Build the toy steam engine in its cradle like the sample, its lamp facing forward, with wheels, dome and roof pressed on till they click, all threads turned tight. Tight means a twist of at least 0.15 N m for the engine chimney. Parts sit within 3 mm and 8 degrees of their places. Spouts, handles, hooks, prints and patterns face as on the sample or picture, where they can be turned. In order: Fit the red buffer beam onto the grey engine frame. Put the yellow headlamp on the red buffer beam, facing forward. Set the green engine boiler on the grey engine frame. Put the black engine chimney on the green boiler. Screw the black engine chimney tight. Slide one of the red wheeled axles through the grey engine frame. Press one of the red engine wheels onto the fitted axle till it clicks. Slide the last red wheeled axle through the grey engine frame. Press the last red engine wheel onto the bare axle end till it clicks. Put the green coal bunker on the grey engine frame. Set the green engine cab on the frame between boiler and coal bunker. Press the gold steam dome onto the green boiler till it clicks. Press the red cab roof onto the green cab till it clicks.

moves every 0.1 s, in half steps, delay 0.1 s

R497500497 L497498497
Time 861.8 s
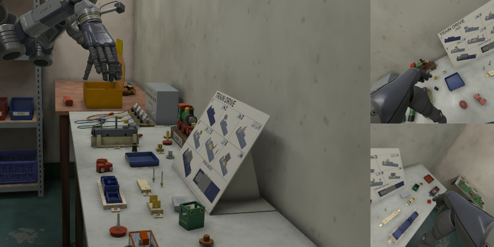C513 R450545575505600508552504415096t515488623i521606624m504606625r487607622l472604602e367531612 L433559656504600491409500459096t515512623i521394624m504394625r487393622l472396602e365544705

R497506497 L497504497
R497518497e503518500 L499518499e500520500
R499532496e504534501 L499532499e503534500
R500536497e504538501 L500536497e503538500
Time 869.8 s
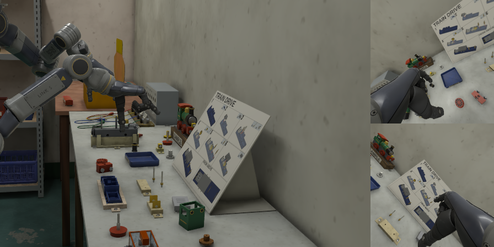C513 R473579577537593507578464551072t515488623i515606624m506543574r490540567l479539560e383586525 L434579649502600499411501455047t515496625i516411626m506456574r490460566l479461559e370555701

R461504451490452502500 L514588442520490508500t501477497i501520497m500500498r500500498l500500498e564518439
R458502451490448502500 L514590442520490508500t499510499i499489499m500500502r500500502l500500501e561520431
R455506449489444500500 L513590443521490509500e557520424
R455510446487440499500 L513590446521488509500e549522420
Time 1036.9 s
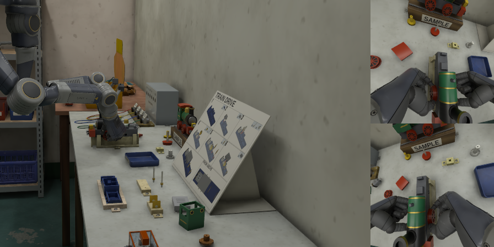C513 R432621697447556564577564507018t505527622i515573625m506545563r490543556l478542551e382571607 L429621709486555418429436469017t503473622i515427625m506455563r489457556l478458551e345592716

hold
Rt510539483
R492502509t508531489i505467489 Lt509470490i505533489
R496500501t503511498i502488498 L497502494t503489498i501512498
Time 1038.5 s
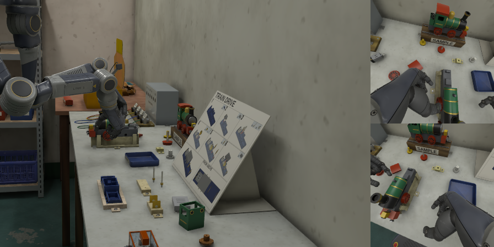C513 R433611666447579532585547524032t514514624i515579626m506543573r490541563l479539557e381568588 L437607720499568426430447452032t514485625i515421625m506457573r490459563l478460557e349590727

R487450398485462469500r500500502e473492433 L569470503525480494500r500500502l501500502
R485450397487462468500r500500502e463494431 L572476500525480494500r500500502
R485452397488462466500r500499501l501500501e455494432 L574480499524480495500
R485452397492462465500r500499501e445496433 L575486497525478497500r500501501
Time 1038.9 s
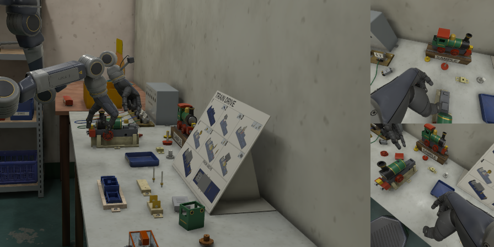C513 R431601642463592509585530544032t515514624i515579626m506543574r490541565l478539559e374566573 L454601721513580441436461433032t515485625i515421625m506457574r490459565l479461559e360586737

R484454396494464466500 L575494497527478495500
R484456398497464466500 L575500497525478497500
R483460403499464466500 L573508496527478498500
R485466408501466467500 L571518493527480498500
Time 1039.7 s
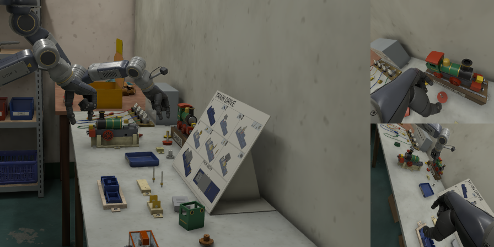C513 R426584600514599499557493582032t515514624i515579626m506543574r490540566l479539560e342569554 L487606720527595482461494408032t515485625i515421625m506457574r490460566l479461559e391572737

R491498452507474479500 L504530499506494500500
R492506470505480483500 L499516501
R496508487504488490500 L497504500501500499500
R497506497501494496500
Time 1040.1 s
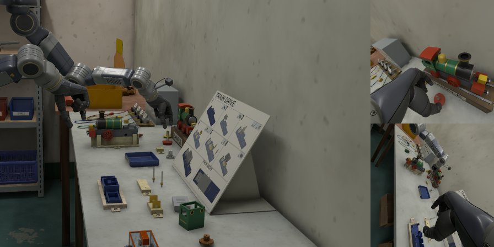C513 R425583589530595508538481590032t515514624i515579626m506543574r490540566l479539560e334572556 L489613720527596489465499406032t515485625i515421625m506457574r490460566l479461559e394571733

L499500501
hold
hold
hold
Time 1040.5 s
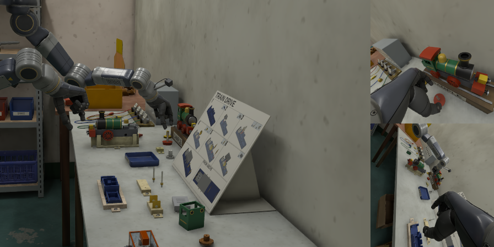C513 R425584589532594509536479591032t515514624i515579626m506543574r490540566l479539560e333572556 L489613720528595490465500406032t515485625i515421625m506457574r490460566l479461559e394571733

hold
L497498503
hold
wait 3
Le498510482
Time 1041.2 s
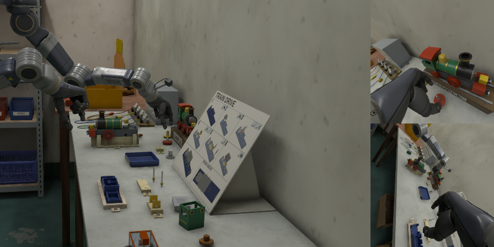C513 R425584589531594509536479591032t515514624i515579626m506543574r490540566l479539560e333572556 L489613720528595490465500406032t515485625i515421625m506457574r490460566l479461559e394571733

Le492518468
Le492518468
Le494514469
Le494514469
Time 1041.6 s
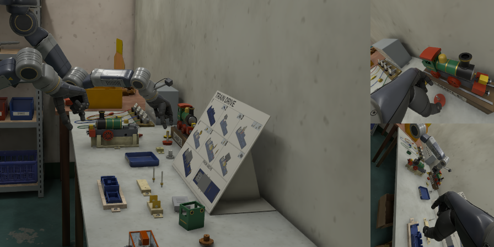C513 R425584589531594509536479591032t515514624i515579626m506543574r490540566l479539560e333572556 L489613720528595490465500406032t515485625i515421625m506457574r490460566l479461559e392574728

L497500500500500500500
hold
L499498501
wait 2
Rt500499500i500502499 L499508501t500502500i500498500
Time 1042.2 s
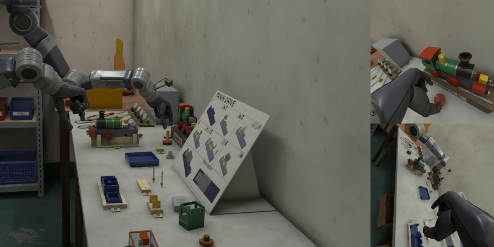C513 R425584589531594509536479591032t515514624i515579626m506543574r490540566l479539560e333572556 L489613720528596490465500406032t515485625i515421625m506457574r490460566l479461559e391576725

Rt500497500i500503499 L497520503t500503500i500497500
Ri500503500 L496538501
L499552501
L499556501
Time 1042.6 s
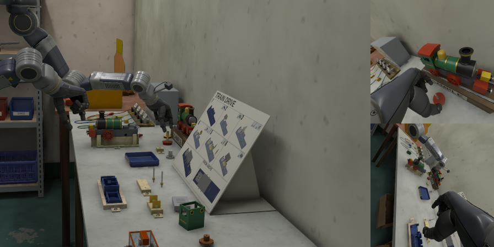C513 R425584589531594509536479591035t515512624i515582625m506543574r490540566l479539560e333572556 L489618721528596490465500406035t515488625i515419625m506457574r490460566l479461559e390577724

L497554503
L497540500500500500500
L497524500
hold
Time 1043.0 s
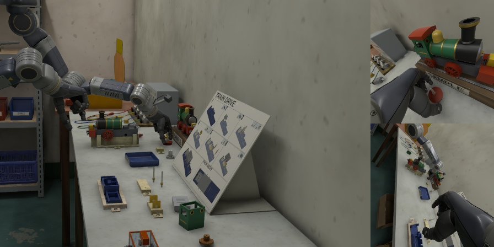C513 R425584589531594509536479591036t515512624i515583625m506543574r490540566l479539560e333572556 L489629721527596490465500406036t515488625i515418625m506457574r490460566l479461559e389577723

L497502500
hold
L499500501
hold
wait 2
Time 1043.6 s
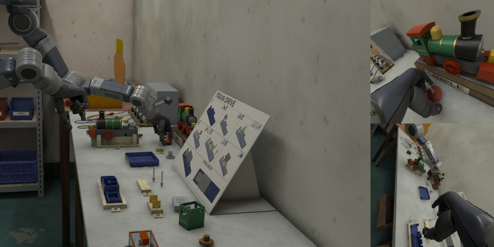C513 R425584589531594509536479591036t515512624i515583625m506543574r490540566l479539560e333572556 L489631721527596490465500406036t515488625i515418625m506457574r490460566l479461559e389577722

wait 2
Lt500491500i500508500
Lt500487500i500512500
Li500511500
R500500503 Lt500495499i501504499
Lt500493498i501507498m500500497r500500497l500500498
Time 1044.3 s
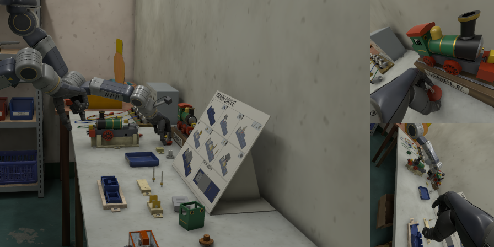C513 R425584589532594509536479591036t515512624i515583625m506543574r490540566l479539560e333572556 L489631721527596490465500406023t515480625i515427626m506457574r490460566l479461559e389577722

Lt500489498i501510498
R499498504501502501500 L499492501m500500497r500500497l501500497
R502498510503504506500 L497478500503504500500t500488498i501510498m500500497r500500497
R506498520505508515500 L491462492507518498500t501493499i501507499m500500497l501499498
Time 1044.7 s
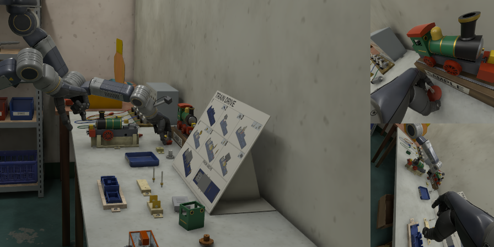C513 R425584589530595510537479591036t515512624i515582625m506543574r490540566l479539560e334572556 L489630721527596490465500406022t515479624i515428625m506457571r490460563l479461557e389577723

R512498528508512524500 L483454481514536494500t501496499i501505499m500500497r500500497l500500498
R516500535512516531500 L473452468518550490500m500500497l500500498
R518502539513520535500e549478489 L464452454520558488500t500495499m500499498r500499498l500499498
R518502539516522538500e548478493 L458454448518560487500t500493499i500506499m500499498
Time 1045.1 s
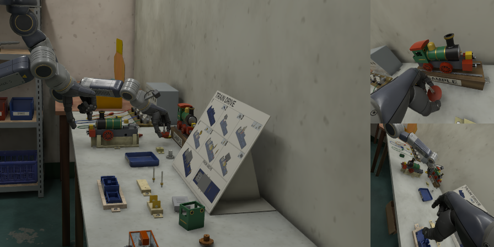C513 R428585596512598515550481585036t515512624i515582625m506543574r490540566l479539560e341570555 L485620715530595492439512422023t515480624i515428625m506456567r490460560l479460554e381582725

R519502538519522538500 L457456447517558486500t500492499i500507499m500499498r500499499l500499499
R519502535522520535500 L457458447514556483500t501491499i501508499r500499498l500499499
R518504534523520533500 L458462448511554483500t501490499i502510499m500500498l500499498
R518504534523522533500 L461466451508550483500t501489498i502511498r500499498
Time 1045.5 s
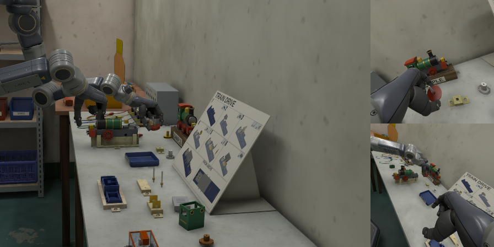C513 R432585605488595530567486573036t515512624i515582625m506543574r490540566l479539560e350566554 L476610703537592489414529457023t515479624i515428625m506455565r490459558l478458553e363589725

R516504535525522532500 L465470458505544483500
R515504534529522531500 L468474464504538484500m500500499r500499499
R515506534530522529500 L471476467504534487500t501493499i500507499
R513506532530522526500e505514518 L474480469503532489500t501496499i500504499m500500501
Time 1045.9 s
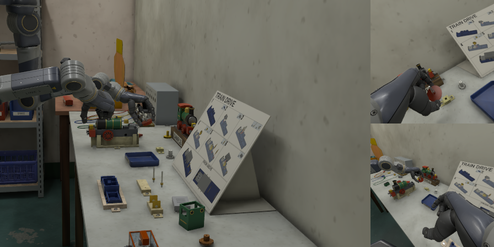C513 R435586613472581552581491557036t515512624i515582626m506543574r490540566l479539560e356568558 L468604694543588479410541487023t515479624i516428625m506455563r490458556l478458551e350591719

R512504534532522525500e499518518 L477482472501530487500m500500502r500500501l501501501
R511504532534522525500 L477480472500528489500m500500503r500500502l501501502
R508504535536520523500 L475480471500530489500
R506502537536520521500 L474482469498532487500
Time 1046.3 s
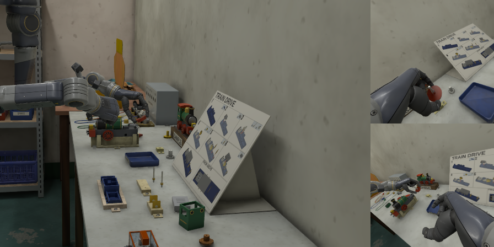C513 R439586621469558575591495541036t515512624i515582625m506543574r490540566l479539560e355572563 L463599687545584470413549507024t516480624i515428625m506455566r490458558l479459553e344592715

R506500537536522518500 L472478465498534487500
R505500538536522518500 L468476461497538486500
R502496538536520515500 L467472457494544483500t500495500r500501501l500501501
R499494533528516511500 L464470451490550482500t500494499i501505499
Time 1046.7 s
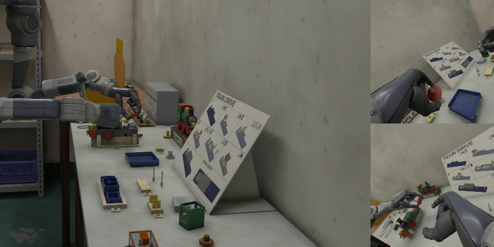C513 R441586630476530592597499525036t515512624i515582626m506543574r490540566l479539560e351579571 L457594678543579456424558529024t516480624i515428625m506455566r490458558l479459553e342592711

R496494524519510507500 L462468447488554480500t500492499i501506499r499500500l500500499e524498548
R496494513511506503500 L462468441487556482500t500491499i501507499m500500498r499499498e537494566
R497496506 L462470441484556485500t501490499i501509499
L463470437480558486500t501490498i501510498m500500498r500499498l500499499
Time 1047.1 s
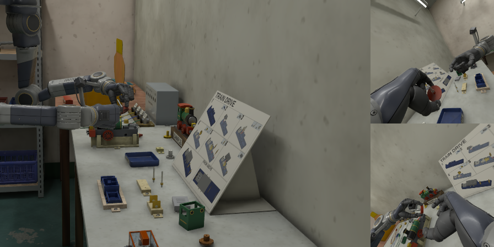C513 R441584634482516597598500518036t515512624i515582626m506543574r490540566l479539560e347584578 L448587665531569434449571550023t516479624i515428625m506455565r490458558l478459553e347592720

L468472438479558488500t501489498i501511498m500500498l500499499
L472474440479558491500
L479476441479554493500r500500499l500500499
L486482451480544495500t501491499i501509499
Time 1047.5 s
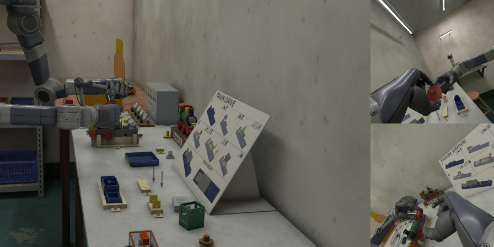C513 R441584634482517597598500518036t515512624i515582626m506543574r490540566l479539560e347584578 L441582653506557418476580554022t516479624i515428625m507455563r490457557l478458552e363587732

L492488468486528497500t501492499i501508499
L497494483493514499500t501491498i501509498
Lt500492499i500508499
Lt500496499i500504499m500500501l501500501
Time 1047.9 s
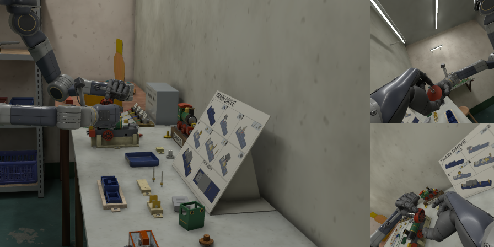C513 R441584634482517597598500518036t515512624i515582626m506543574r490540566l479539560e347584578 L439579644487548413491586550023t516480624i515428625m507455563r490457556l478458551e377582732

L499498501500500500500m500500502r500500501
Lm500500503r500501502l501501502
Lr500501502
R497498503
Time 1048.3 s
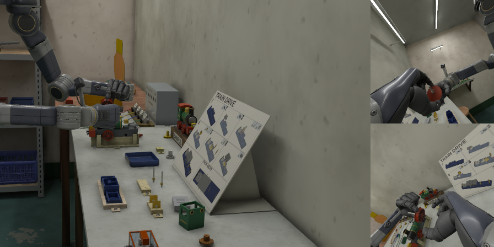C513 R441584634482517597598500518036t515512624i515582626m506543574r490540566l479539560e347584578 L439579644487548413491586549024t516480624i515428625m507455565r490458558l479459552e377582732

R496494510
R495488517
R493484524
R493484524e501498496
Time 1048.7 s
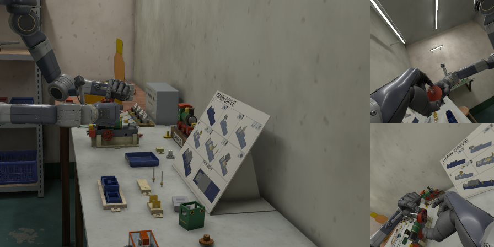C513 R440582637482517597598500518036t515512624i515582626m506543574r490540566l479539560e347584578 L439579644487548413491586550024t516480624i515428625m506455566r490458558l479459553e377582732

R493488519
R496492510
hold
hold
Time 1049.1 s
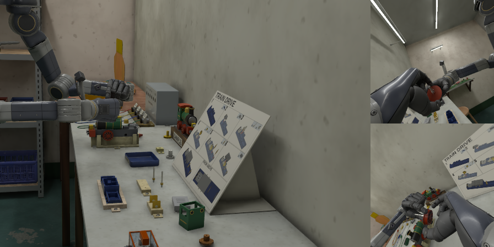C513 R440580640482517597598500518036t515512624i515582626m506543574r490540566l479539560e346584578 L439579644487548413491586549024t516480624i515428625m506455566r490458558l479459553e377582732

hold
Rt500509500i500492500
Rt500513500i500488500
Rt500512500i500488500
Rt501503500i501496500r500500499l500500499
Rt501505499i501495499m500500498r500500498l500501498
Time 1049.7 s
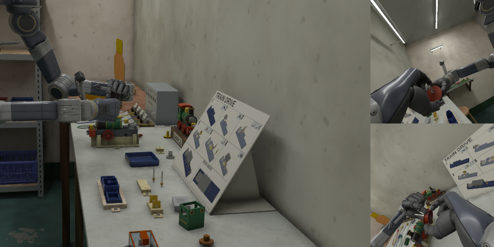C513 R440580641482517597598500518023t515520624i515574626m506543574r490540566l479539560e346584578 L439579644487548413491586550024t516480624i515428625m506455566r490458558l479459553e377582732

Rt501509498i501491498m500500497r500500497l501500497
Ri501492498m500500497r500500497l501500497
Rt501512498i501489498m500500497r500500497l501500497
Rm500500497r500500497
Rt501512498m500500497r500500497l500500498
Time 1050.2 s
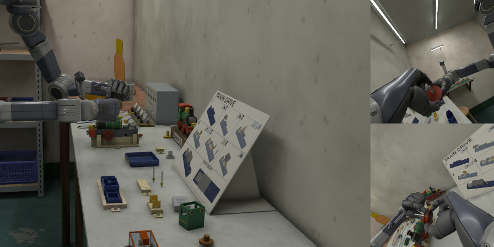C513 R440580641482517597598500518021t515521624i515571625m506543571r490540562l479539556e346584578 L439579644487548413491586549024t515480624i515428625m506455566r490458558l479459553e377582732

Rm500500497r500500497l500500498
B499500504
Rm500500497r500501497l500501498 B497500515
B493499530
